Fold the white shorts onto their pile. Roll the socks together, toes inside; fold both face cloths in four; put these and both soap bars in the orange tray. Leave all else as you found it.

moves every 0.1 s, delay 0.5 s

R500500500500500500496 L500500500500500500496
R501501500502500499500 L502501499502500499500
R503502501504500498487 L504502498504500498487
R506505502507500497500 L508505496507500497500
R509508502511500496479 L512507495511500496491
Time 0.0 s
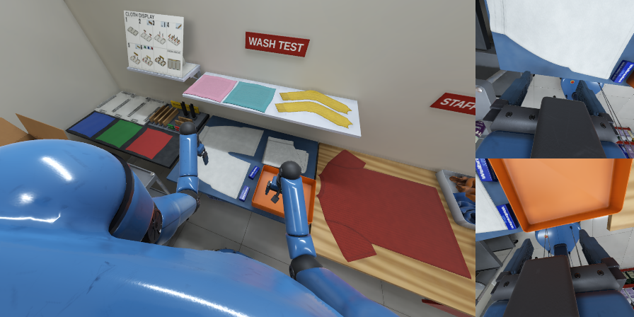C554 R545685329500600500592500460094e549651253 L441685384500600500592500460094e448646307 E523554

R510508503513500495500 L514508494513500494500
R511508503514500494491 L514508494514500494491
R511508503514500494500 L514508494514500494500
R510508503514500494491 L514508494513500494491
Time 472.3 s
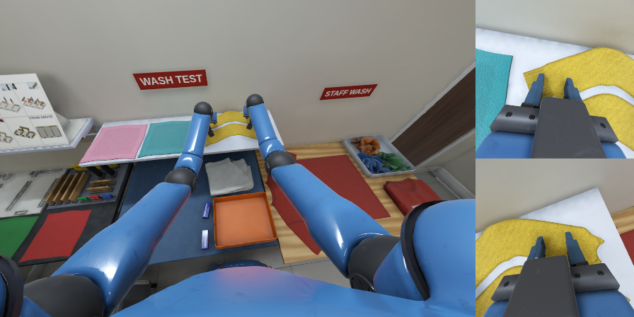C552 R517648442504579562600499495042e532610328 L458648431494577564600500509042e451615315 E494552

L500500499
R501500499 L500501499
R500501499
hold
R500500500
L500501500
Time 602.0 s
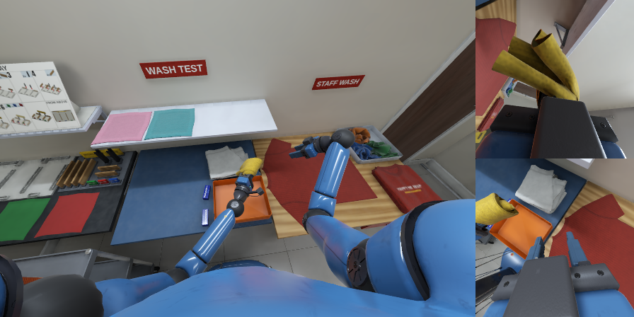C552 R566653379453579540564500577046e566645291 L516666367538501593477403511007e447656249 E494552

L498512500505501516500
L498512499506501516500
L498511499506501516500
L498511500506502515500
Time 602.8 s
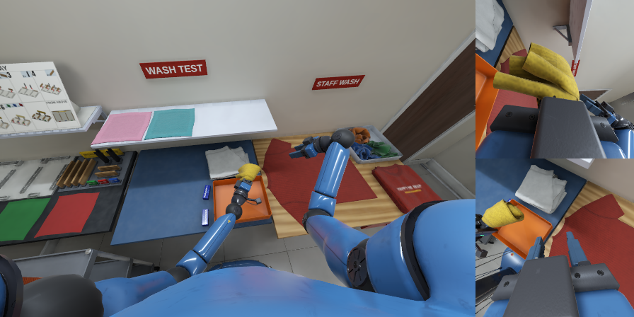C552 R566653379453579540564500577046e566645291 L514678367538503592529405491007e448656250 E494552

L499507500506502513500
L499506500505502512500
L499506500505502512500
L499505500505502512500
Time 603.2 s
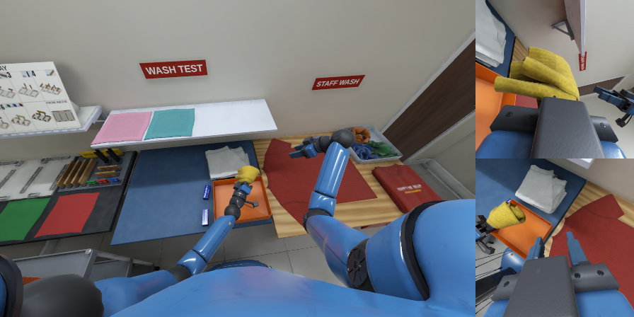C552 R566653379453579540564500577046e566645291 L513683367539503592549415482007e448656250 E494552

L499504500505502511500
L499502500503501507500
hold
hold
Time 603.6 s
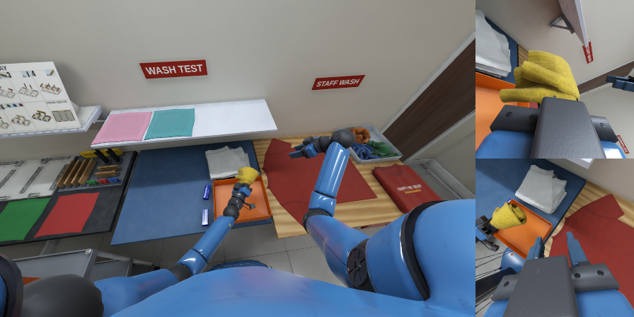C552 R566653379453579540564500577046e566645291 L513686367541504591565428473007e448656251 E494552

hold
hold
hold
hold
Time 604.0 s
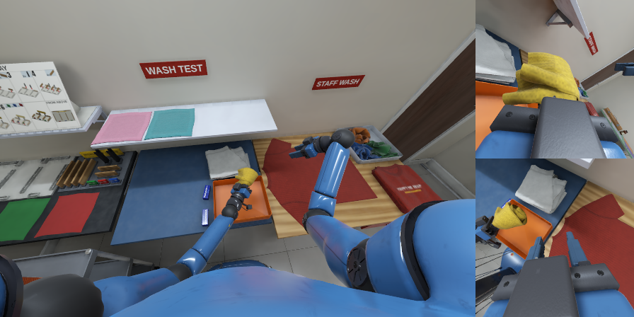C552 R566653379453579540564500577046e566645291 L513688368543504590574441467007e448656252 E494552

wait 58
R496500500500503500503
R491501500499507499509
R485502500497510498500
R482502500496512498515
R479503500496515498500
R478504500496516497506
R478505499496516497500
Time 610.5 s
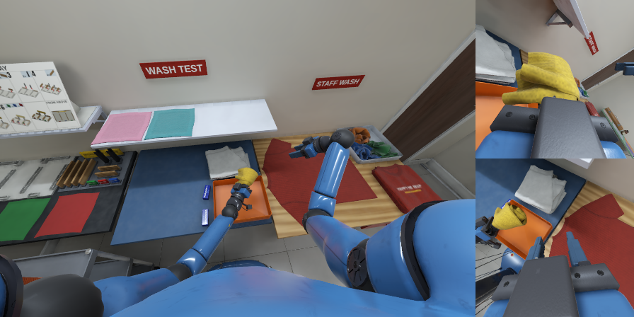C552 R565653379454579540566500575046e565645290 L512688368543504590574441467007e448656252 E494552

R478506499495516497506
R478506498495516497500
R478506498496516497506
R478507498496515498500
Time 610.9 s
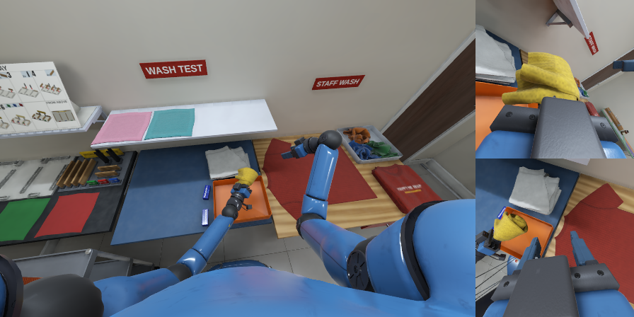C552 R558654379464582544579502562061e559648288 L513688368543504590574441467007e448656252 E494552

R478507497495515498503
R478507496495516497500
R478508496496516497503
R478509496496516497500
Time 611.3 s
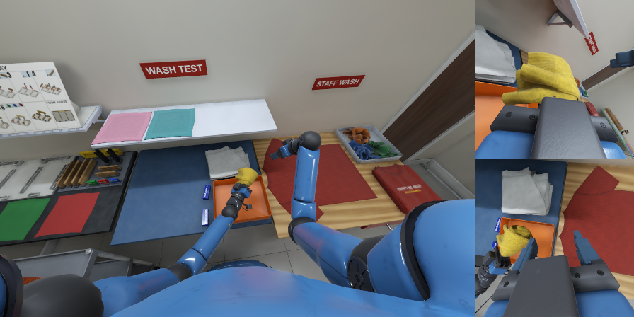C552 R548657378480587545592501540073e552649286 L513688368543504590574441467007e448656252 E494552

R478509495495516498500
R478510494495516498500
R478511493495516497505
R478512492496515497500
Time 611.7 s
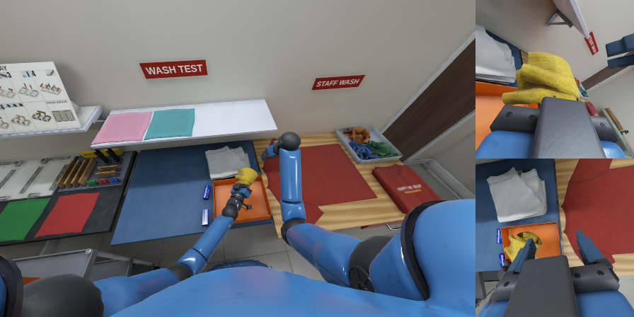C552 R538660377494591542599499516082e546650285 L513688368543504590574441467007e448656252 E494552

R478512492496515498500
R479512492496515498500
R481511493496514498503
R485509494496511498500
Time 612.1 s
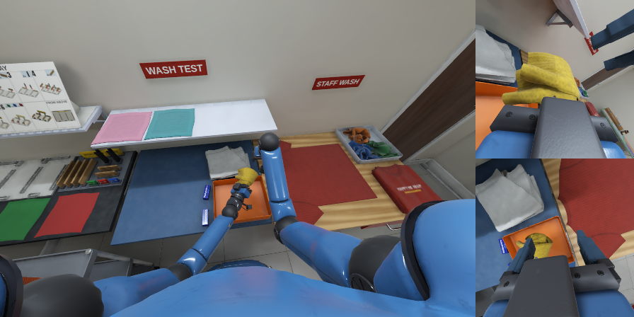C552 R528665375508593535599495491085e540649287 L513688368543504590574441467007e448656252 E494552

R490506495498507499500
R495503497499504500500
hold
R500499500
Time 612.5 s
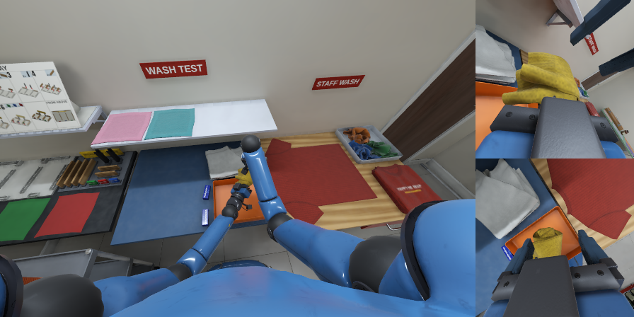C552 R518670372519595526594490468090e533647288 L513688368543504590574441467007e448656252 E494552

hold
hold
hold
hold
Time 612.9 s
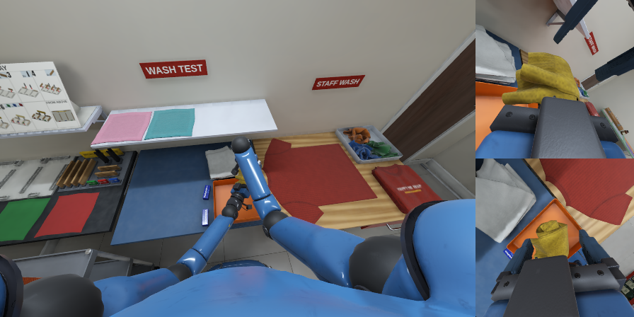C552 R513673370524595520589486457093e530645290 L513688368543504590574441467007e448656252 E494552

hold
hold
hold
hold
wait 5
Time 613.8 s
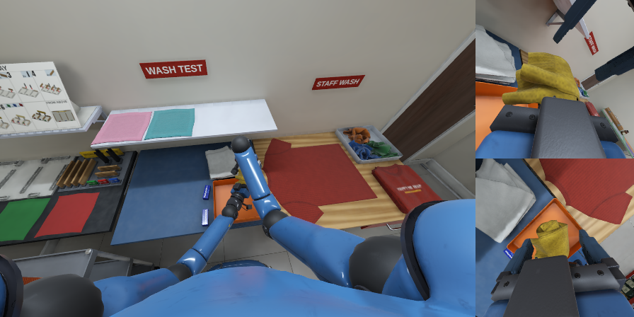C552 R513673370524595519589487457093e530645290 L513688368543504590574441467007e448656252 E494552

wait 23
R501505500499500500500
R502511502497500501500
R503517503495500501500
R503523503494500501500
R504525502494501502500
R504525502494501502500
R504525501494501502500
R504524499494501501500
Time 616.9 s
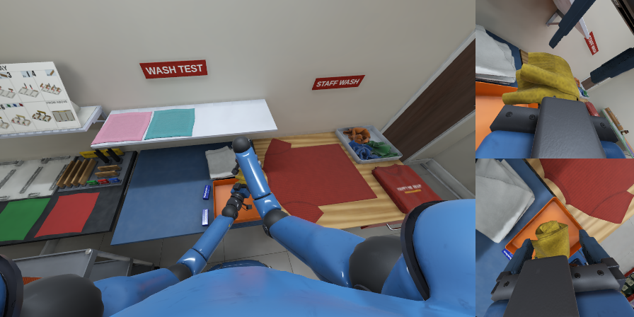C552 R514676371523596516589486457093e530645291 L513688368543504590574441467007e448656252 E494552

R503518499496500501500
R501512500497500501500
R501506500
hold
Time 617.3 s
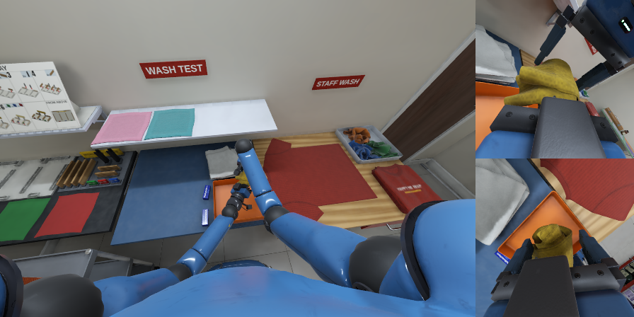C552 R516688372521598507589484458093e531644294 L513688368543504590574441467007e448656252 E494552

hold
R500499499500500500486
R499500499
R499500500
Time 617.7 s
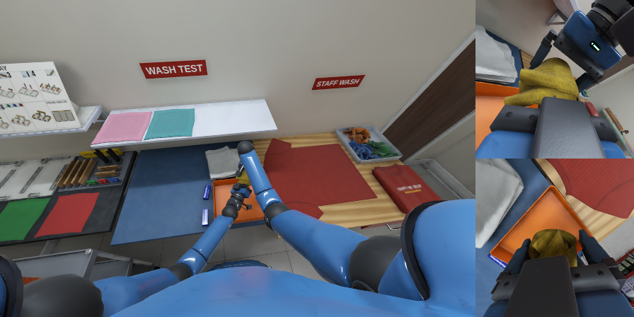C552 R517695372520598500589482458093e532643296 L513688368543504590574441467007e448656252 E494552

hold
hold
hold
R500500500500500500490
R500500500500500500490
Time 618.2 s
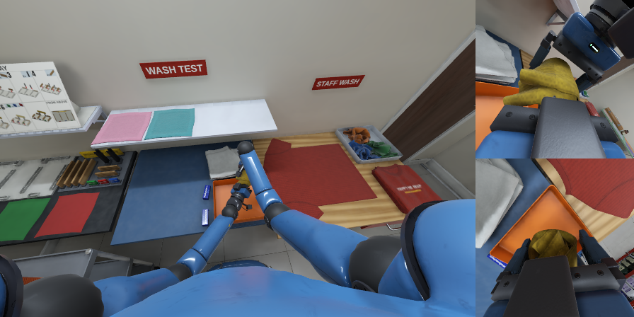C552 R517696371520598500589482458093e532643296 L513688368543504590574441467007e448656252 E494552

R499499500500500500495
hold
hold
hold
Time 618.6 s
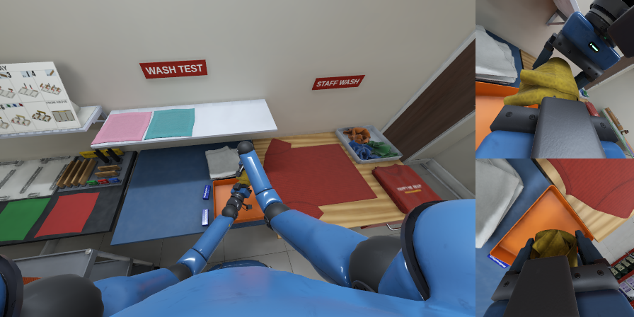C552 R517696371520598500589482458073e532642296 L513688368543504590574441467007e448656252 E494552

hold
hold
R500500500500500500490
R500500500500500500490
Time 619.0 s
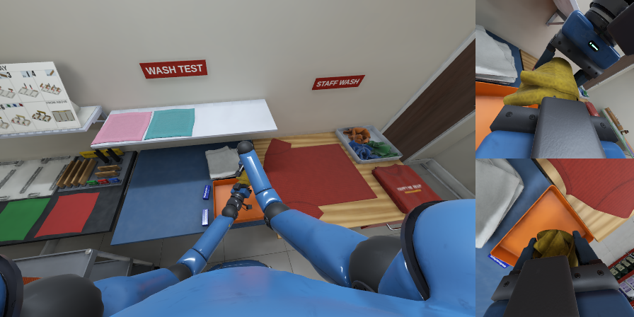C552 R516695372520598500589482458070e532642296 L513688368543504590574441467007e448656252 E494552

R500500500500500500496
hold
hold
R500499499500500500490
R500500499500500500490
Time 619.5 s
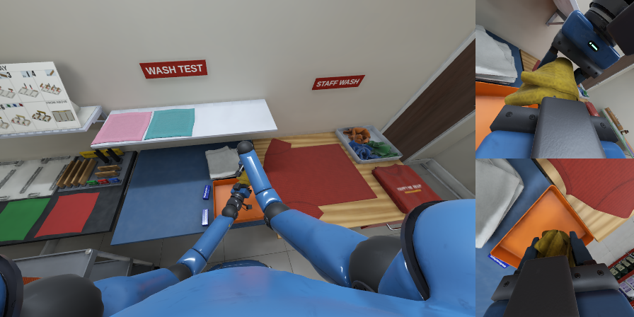C552 R516695372520598500589482458055e532642297 L513688368543504590574441467007e448656252 E494552

R499500499500500500495
R499500499
hold
hold
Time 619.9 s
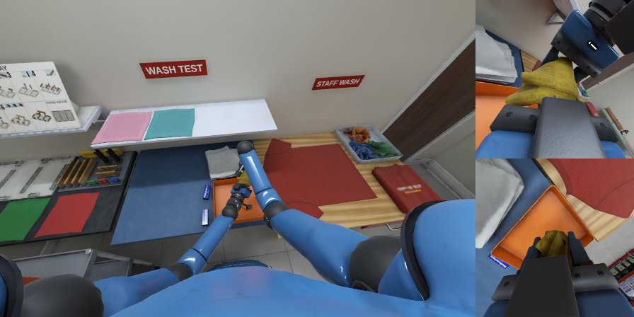C552 R516696372520598500589482458052e532642297 L513688367543504590574441467007e448656252 E494552

hold
hold
R499500498500499500490
R499500499
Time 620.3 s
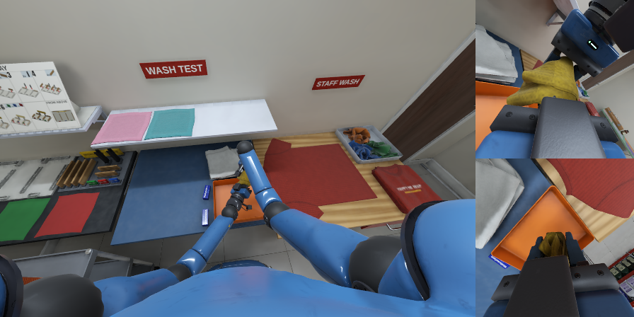C552 R516695372520598500589482458043e531642297 L512688367543504590574441467007e448656251 E494552

R498500499500500501496
hold
R499500498
R499500498500500500490
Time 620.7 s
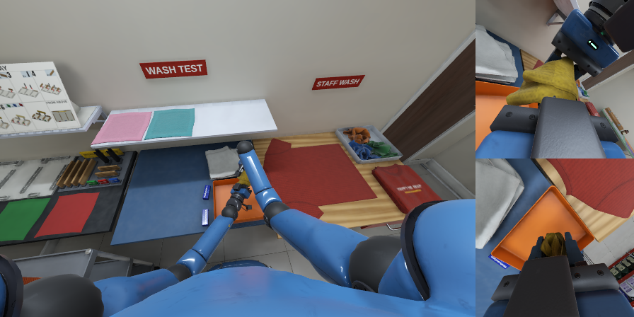C552 R516695372520598500589482458033e531642297 L512688367543504590574441467007e448656251 E494552

R499500498500500500490
R498500498500499500490
R498500498500499500490
R498501498499500500492
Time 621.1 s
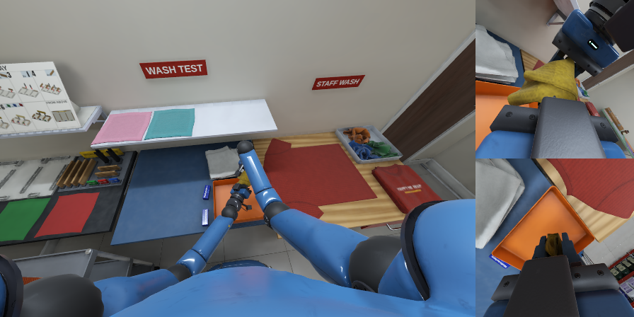C552 R516695372519598501589483458029e532642297 L512688367543504590574441468007e448656251 E494552

R499501497499500501492
R499500498500500501493
R498500498500500500493
R498500498500500500493
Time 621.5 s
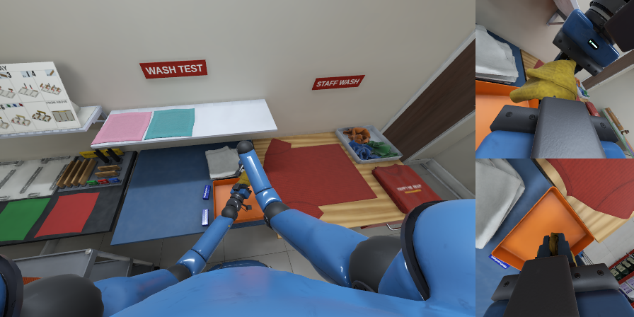C552 R516695372520598501589482458016e532642297 L512689367543504590574441468007e448656251 E494552

hold
hold
hold
hold
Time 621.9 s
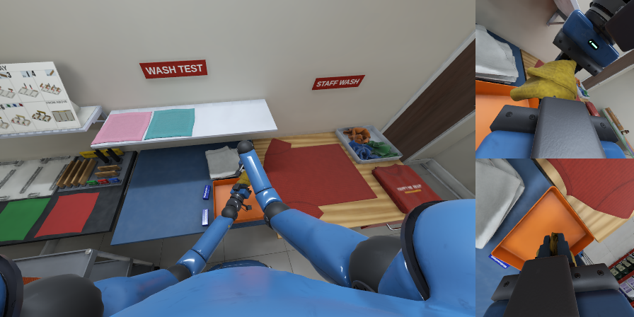C552 R516695372520598500589482458015e532642297 L512689367543504590574441468007e448656251 E494552

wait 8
L502498502500500499510
L502498502500500499506
hold
hold
hold
hold
hold
L502498500
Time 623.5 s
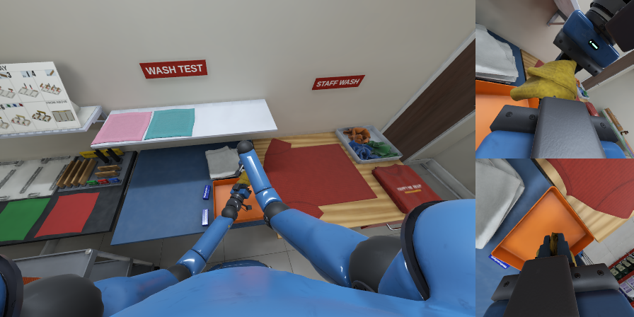C552 R516695372520598500589482458014e531642297 L512689367543504590574441468007e448656251 E494552

L501498499
L501497497
L500497495
L498498494
L498499493
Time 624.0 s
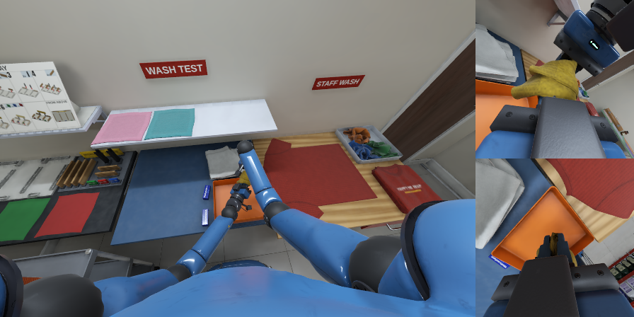C552 R516695372520598500589482458014e532642297 L512689367543504590574440468011e448656251 E494552

L497499492
L497499492
L497499491
L497500491
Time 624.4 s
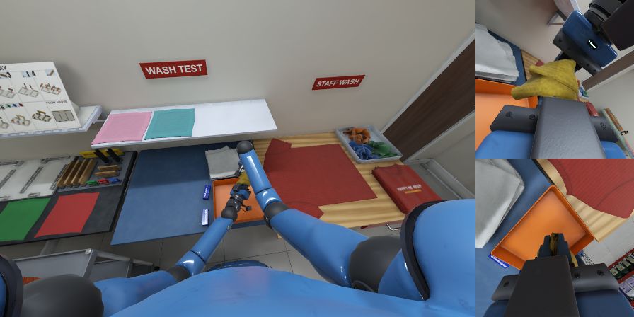C552 R516695372520598500589482458014e531642297 L511688366543504590574440468012e447656250 E494552

L497499492
L497499494
L498500496
hold
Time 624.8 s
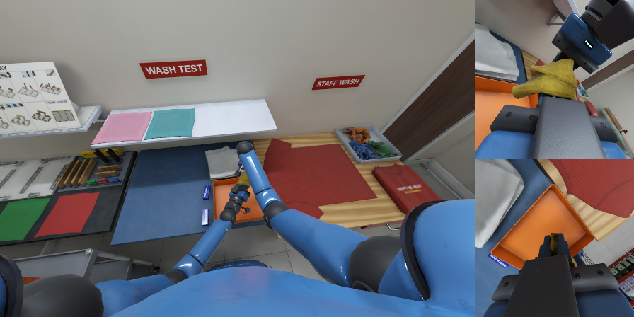C552 R516695372519598500589482458014e531642296 L510688363543504590574441468012e445656247 E494552

hold
hold
hold
hold
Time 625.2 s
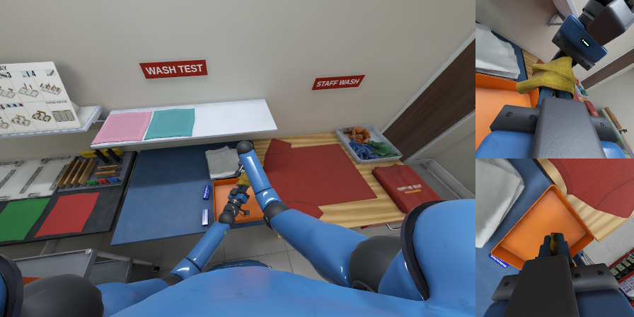C552 R516695372519598500589482458013e531642297 L509688360543504590574441468013e444656244 E494552

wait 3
L499500497
L498499494500500499500
L497499492
L496500491499500499500
L496499491499500498500
L496499491499500498500
L496500490499500498500
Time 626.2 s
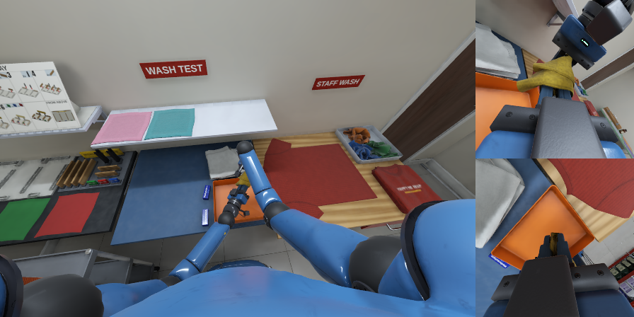C552 R516695372519598500589482458013e531642297 L508688359543504590574440468013e443657243 E494552

L496499490499500498500
L495499489499500498500
L495499489499500497500
L495499489
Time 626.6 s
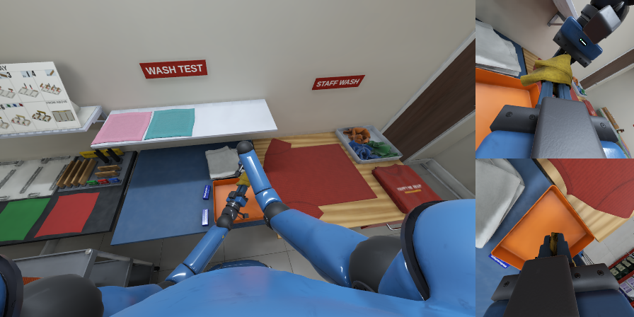C552 R516695372519598500589483458013e531642297 L507688356543504590572439468013e441657240 E494552

L495499489499500498500
L495499489499500498500
L496499489499500498500
L496499491500500498500
